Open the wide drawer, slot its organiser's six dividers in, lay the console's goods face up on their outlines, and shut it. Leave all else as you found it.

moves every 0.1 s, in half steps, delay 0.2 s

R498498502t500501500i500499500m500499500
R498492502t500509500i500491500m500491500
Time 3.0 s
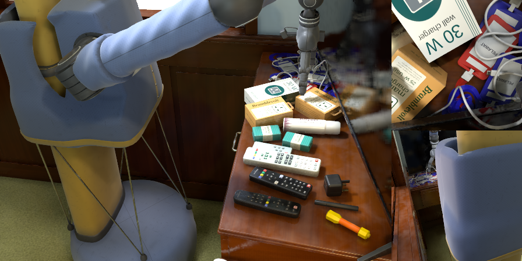C538 R574721607499600500525500597152t500408677i515590678m485590678e514614517

R498484502t500512500i500488500m500488500e491482506
R500480502t500511499i500489499m500489499e485470511
R500480502t500508499i500490499m500490499e485470513
R499486504t500507500i500489500m500489500e490482508
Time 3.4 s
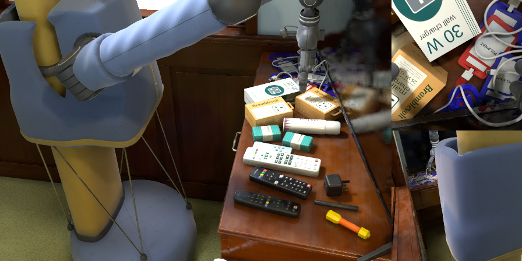C538 R574720607499600500525500597139t500418677i515580679m485580679e513613518

R500492502t500506500i500488500m500488500
Rt500506500i500488500m500488500
Rt500507500i500488500m500488500
Rt500508500i500488500m500488500
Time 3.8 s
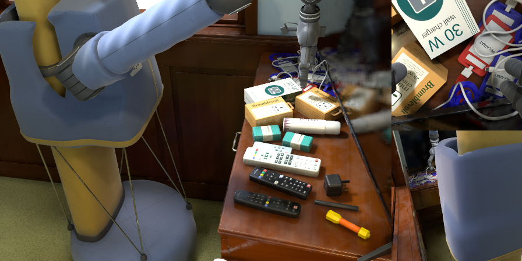C538 R574717607499600500525500597114t500428677i515565678m485565678e510608520

Rt500508500i500488500m500488500
R497498504t500509500i500488500m500488500
R495496505t500509500i500488500m500488500
Rt500510500i500488500m500488500
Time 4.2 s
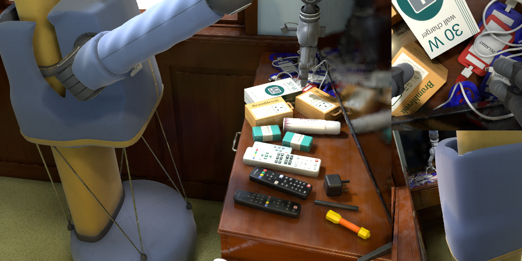C538 R574717607499600500525500597090t500437677i515550678m485550678e510608520

Rt500510500i500488500m500488500
Rt500510500i500488500m500488500
Rt500511500i500488500m500488500
Rt500512500i500488500m500488500
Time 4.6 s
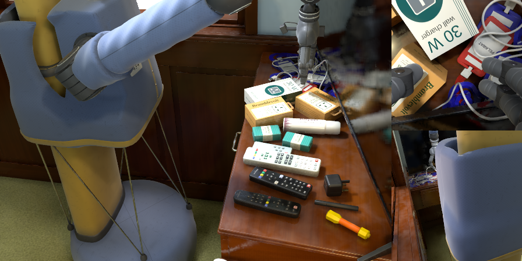C538 R574717607499600500525500597064t500449677i515536678m485536678e510608520

Rt500512500i500488500m500488500
Rt500512500i500490500m500490500
Rt500512500i500495500m500495500
Rt500513500i500496500m500496500 B496498501
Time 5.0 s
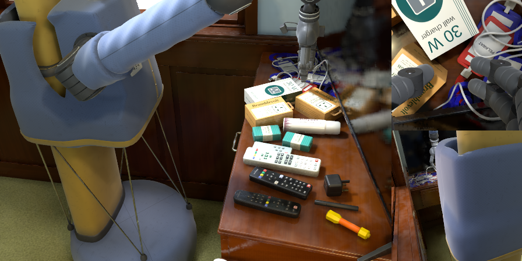C538 R574717607499600500525500597036t500464677i515523678m485523678e510608520

Rt500512500i500498500m500498500 B489496504
Rt500510496i500491497m500491497 B482493507
R495494503t500503500i500499500m500499500 B475490509
Rt500509497i500493498m500493498 B468487512
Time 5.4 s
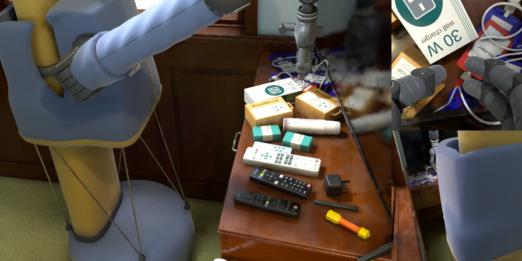C538 R570717609499600501524500597017t500478676i515518678m485518678e507608520

Rt500517494i500488496m500488496 B462485514
Rt500499501i500503501m500503501 B456483516
B450480518
Ri500510503m500510503 B445478521
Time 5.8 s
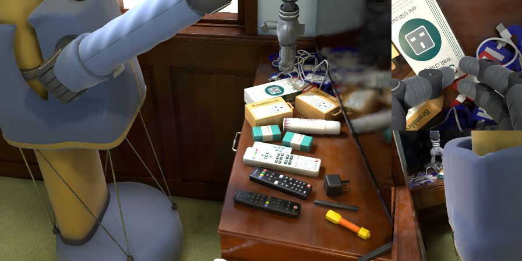C538 R557717612499600500521500598000t500490672i515509675m485509675e499608521

B441476522
B437475523
B434473524
B432473525
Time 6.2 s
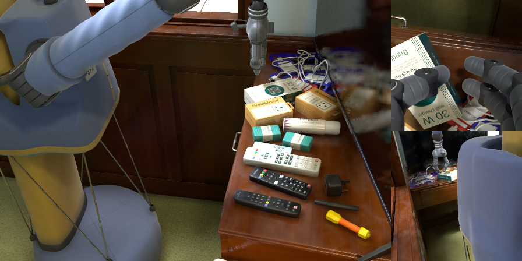C538 R533717618499600500515500599016t500480676i515518678m485518678e481608524

B431472526
B430471526
B431471525
B431472525
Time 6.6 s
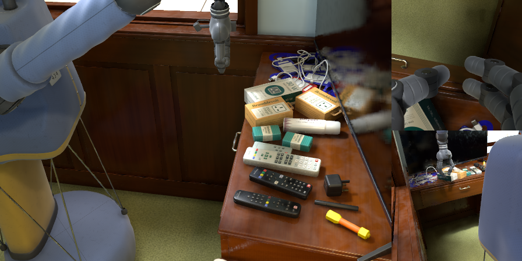C538 R500717623499600500506500600017t500480676i515519678m485519678e453608525

B434473525
B436474524
B439476522
B443477521
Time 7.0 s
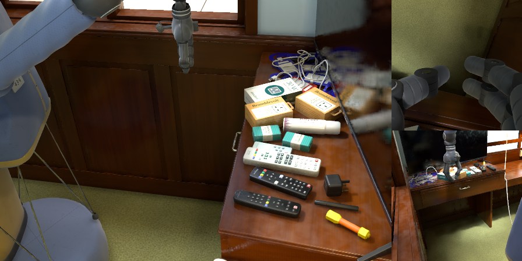C538 R470717626499600500499500600017t500480676i515519678m485519678e431608525

B448479519
B452481518
B458484515
B464486513
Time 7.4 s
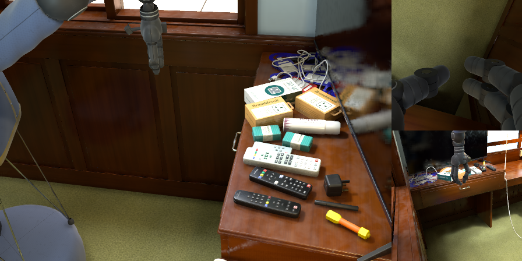C538 R447717626499600500494500600017t500480676i515519678m485519678e413608523

B471488511
B478491508
B486494505
B493497503
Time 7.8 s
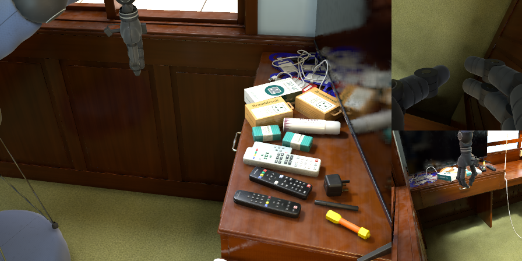C538 R433717626499600500490500600017t500480676i515519678m485519678e403608522

hold
hold
hold
hold
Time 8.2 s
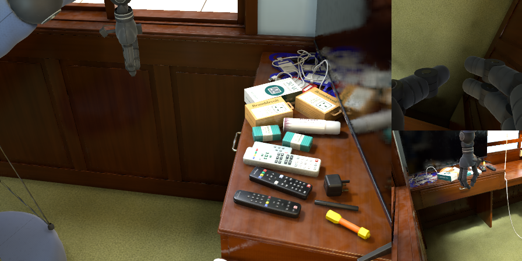C538 R431717626499600500490500599017t500480676i515519678m485519678e402608522

hold
R502502500500498498500
R513508497499494496500
R528516491500490492500
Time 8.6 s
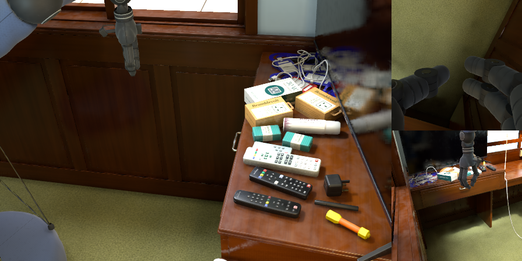C538 R431717626499600500490500599017t500480676i515519678m485519678e402608521

R542524486498486487500e512520492
R553532480497482483500e517528489
R566538475496476479500e517528487
R576542468495472476500e518530483
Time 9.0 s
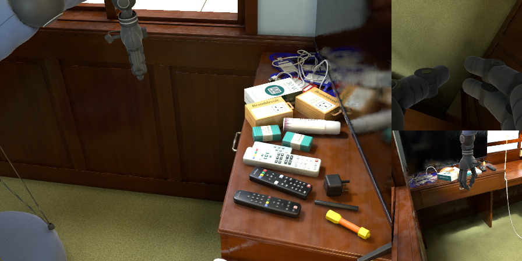C538 R440723623507600500480502598017t500480676i515519678m485519678e404611520

R583546462491468474500e520534482
R588550457488466469500e520538482
R594550452484464466500e520540480
R593550445480462467500e521544478
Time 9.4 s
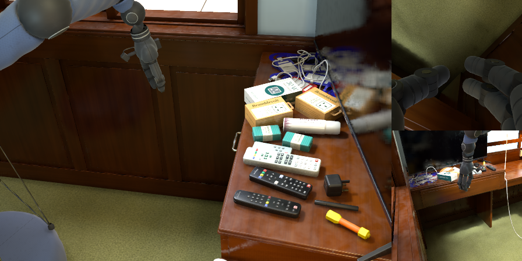C538 R456731616522598498462510592017t500480676i515519678m485519678e406615518

R594546441476462467500e521546478
R590546439472462466500e521548478
R584540438470462467500e519546477
R576536436468464469500e517546477
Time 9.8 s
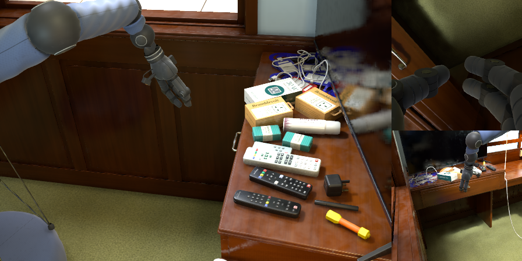C538 R478743603547588493442536573017t500480676i515519678m485519678e411626512

R570532437465466470500e515542478
R561528441465470472500e516546481
R554522446466474475500e514542482
R545518450468476477500e511538484
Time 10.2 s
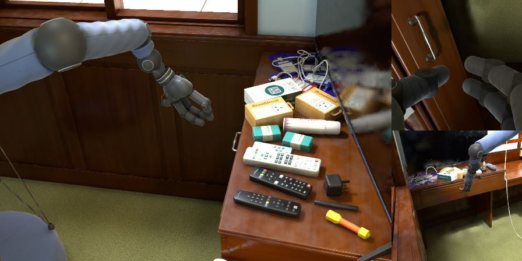C538 R494750590565575487437562546017t500480676i515519678m485519678e414634508

R535514456469480479500e511534488
R526510462473484484500e509530487
R520508471478488487500e508526491
R515504478484490491500e506520491
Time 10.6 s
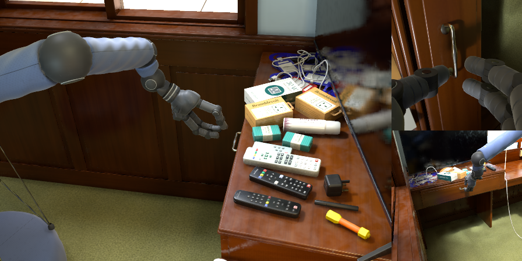C538 R502754581575564484441577524017t500480676i515519678m485519678e415638506

R506500489489494494500e505514497
R501498496e503512496
Re502508498
hold
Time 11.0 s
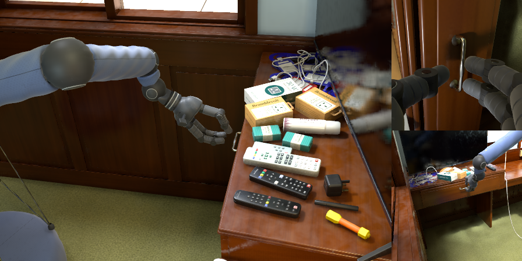C538 R505755577580558482444582513017t500480676i515519678m485519678e416642504

hold
hold
R498498500
hold
R498498502e506502501
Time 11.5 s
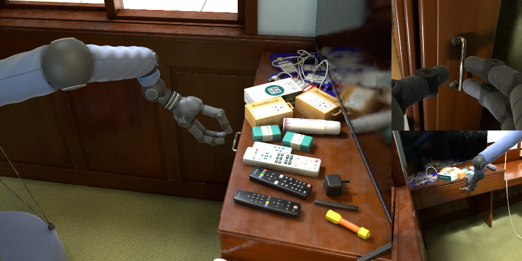C538 R505755577580558482444582513017t500480676i515519678m485519678e416642504

Re507498504
Re509494504
R498500502e509496504
Re509492504
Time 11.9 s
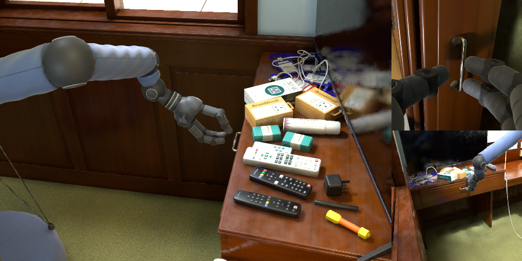C538 R505755577580558482444582513017t500480676i515519678m485519678e417641504

R498500502e509492504
Re509490506
Re509492504
R498496502e509492504
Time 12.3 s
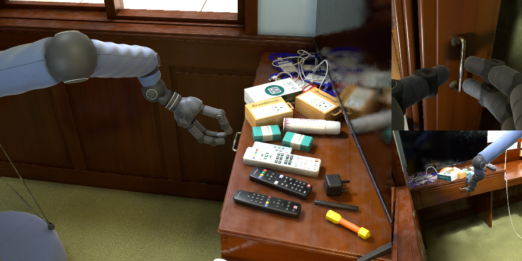C538 R505755577580558482444582513017t500480676i515519678m485519678e419638506

Re509492504
Re509492504
Re509490506
R498496500e509488506
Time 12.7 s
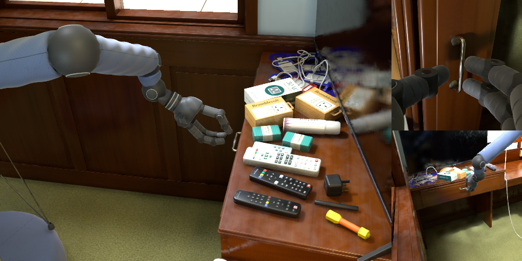C538 R505755577580558482444582513017t500480676i515519678m485519678e420635507

Re507490506
Re507492506
Re505496503
Re504496503
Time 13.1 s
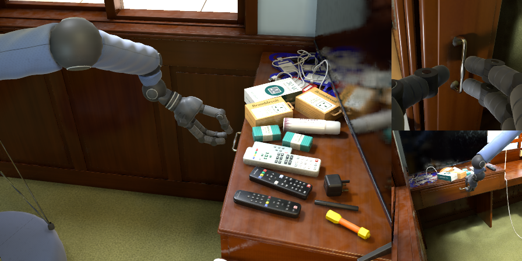C538 R505755577580558482444582513017t500480676i515519678m485519678e422632509

R498496502e502500500
Re502502498
hold
hold
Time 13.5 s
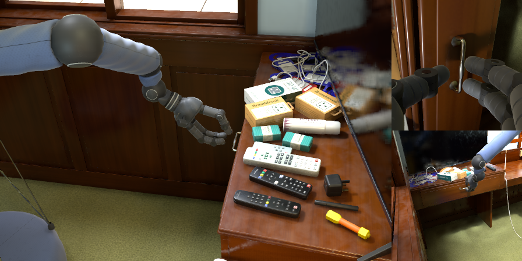C538 R505755577580558482444582513017t500480676i515519678m485519678e423630510

hold
hold
hold
R507506507e504530493
R514518511e506556483
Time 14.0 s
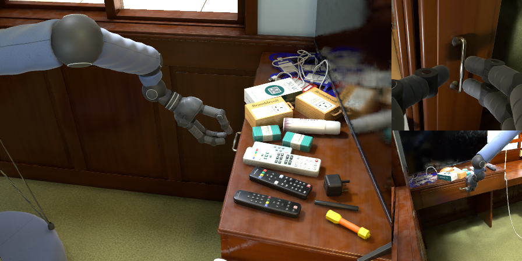C538 R505755577580558482444582513017t500480676i515519678m485519678e423630510

R518526510e505572475
R519520508500498498500e503562474
R518516504e503542484
R516510501e503524495
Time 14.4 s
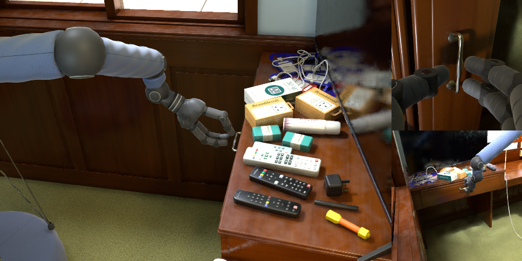C538 R508759579579558482444582513017t500480676i515519678m485519678e424639507

R515508499
R515510499t500504500i500496500m500496500
R511504498i500495500m500495500
R506502499t500504500i500495500m500495500
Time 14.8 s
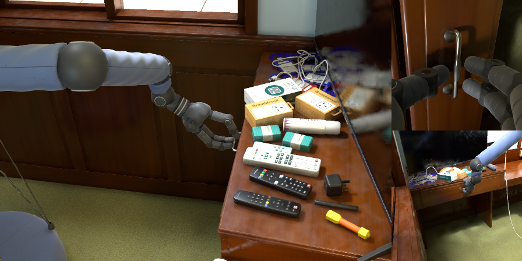C538 R512762579580558482444582513017t500480676i515519678m485519678e424645505

R504500499t500504501i500495500m500495500
R504502499t500503501i500495500m500495500
Rt500498501i500495500m500495500
Ri500495500m500495500
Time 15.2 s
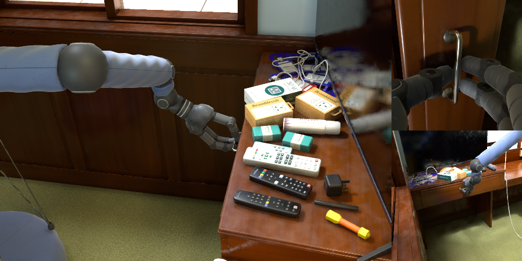C538 R514764578580557483444582513005t500486676i515514678m485514678e424645505

Rt500507497i500495497m500494497
Rt500522490i500484492m500484492
Rt500535479i500475485m500474485
Rt500536477i500472484m500472484
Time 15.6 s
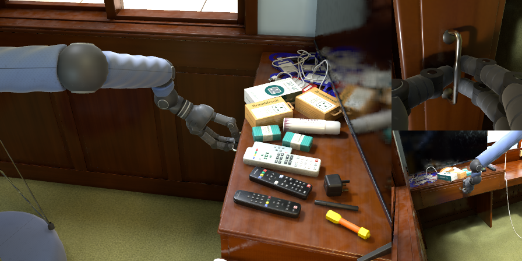C538 R514764578580557483444582513001t500487676i515510678m485510679e424646505

R491498502i500472484
R476498507t500530481i500474485m500474485
R461498510
R449498512t500530480
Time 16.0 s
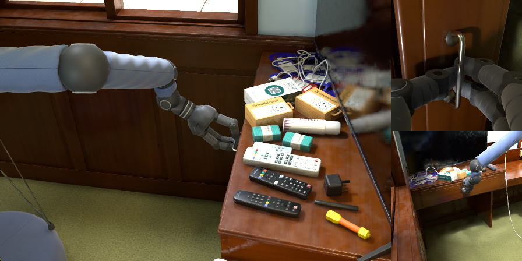C538 R516764578580557482444582513000t500494673i515506676m485506676e424645505

R440498514500500502500
R425498517499500504500e501506506
R408500522501500506500e504506511
R395500526501500506500e505508517
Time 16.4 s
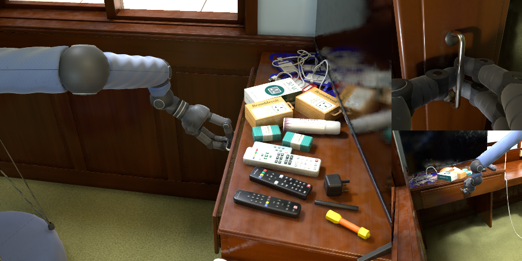C538 R509764579580557482444582513000t500494673i515506676m485506676e424646505

R390500527501500506500e502510519
R391500525501500506500e506504530
R393500525501500506500e506468558
R395500524501500506500e505436585
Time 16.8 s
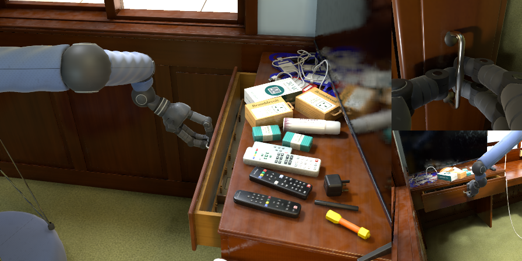C538 R492764583578560483442580513000t500494673i515505676m485505676e424647508

R393500523498500508500e502426602
R393498523498500508500e494418611
R392498521500500508500e487424612
R394498521500500508500e483436613
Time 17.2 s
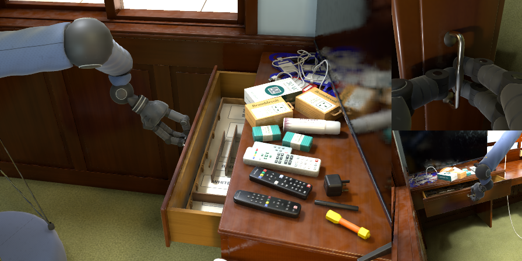C538 R471764588576562483439578514000t500494673i515505676m485505676e425631530

R392498521500502508500e478438618
R394498519500502508500e475452611
R392498519500500508500e478474587
R392498519500500508500e484494566
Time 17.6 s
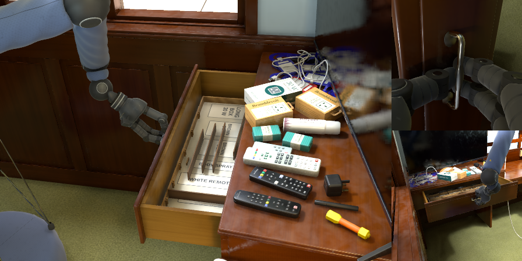C538 R454764592575565484437576514000t500494673i515505676m485505676e422621548

R394498519500500508500e485500562
R407498516501500506500e480488569
R426498512501500506500e471476572
R445498507e477482551
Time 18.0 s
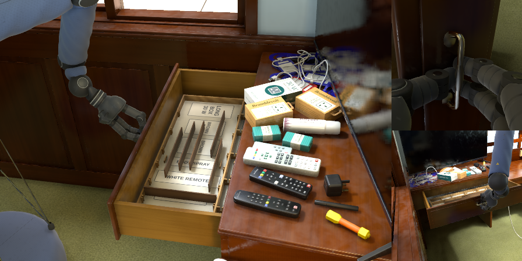C538 R435764596572567484434574515000t500494673i515505676m485505676e417617566

R460498504
R467498501
R469498500
R473498501
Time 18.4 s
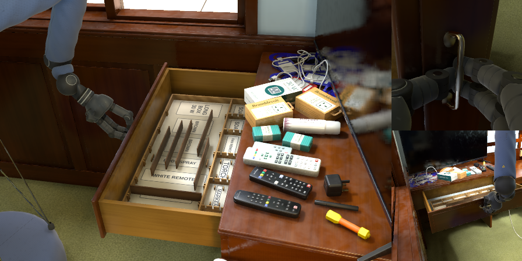C538 R426764598571568485433573515000t500494673i515505676m485505676e412614578

hold
hold
R486498497
Rt500523486i500481490m500482490
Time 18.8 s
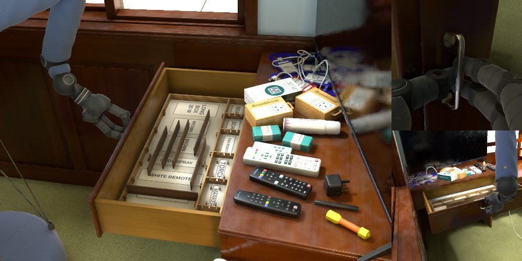C538 R423764599571569485433573515000t500494673i515505676m485504676e412614580

R484496499t500508496i500493497m500493497
R482494498t500499500i500501500m500501500
R478488500t500498500i500502500m500502500e492486511
R475482501t500498500i500503500m500503500e483474521
R469470504501500504500t500499498i500503499m500503499e488462500
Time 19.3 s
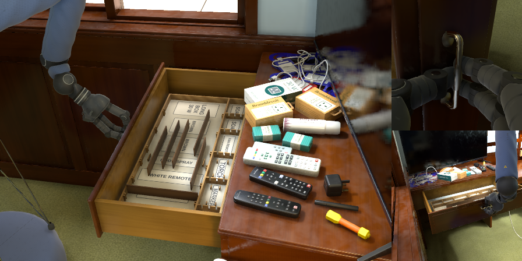C538 R422765599570569485432572515000t500491674i515506676m485506677e412614580

R464460507502500511500t500494499i500509499m500509499e494452468
R472448507503502517500t500492500i500510500m500511500
R483444505503502523500t500493502i500508501m500509501
R500438502507500526500t500497502i500504501m500504501
